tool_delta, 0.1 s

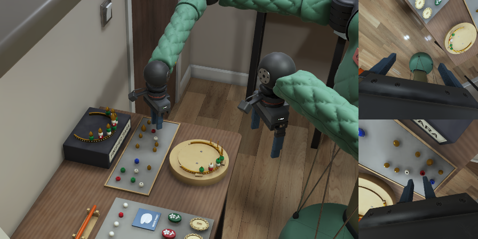R -50 1091 1371, 0 100 0, -51 0 86, 25. L 246 827 985, 0 100 0, -31 0 95, 110. Base. Camera 1948, 2 62 79, 100 -3 0

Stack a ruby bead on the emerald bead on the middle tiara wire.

R506515506500500502500 L500500500500500500500 B500500500
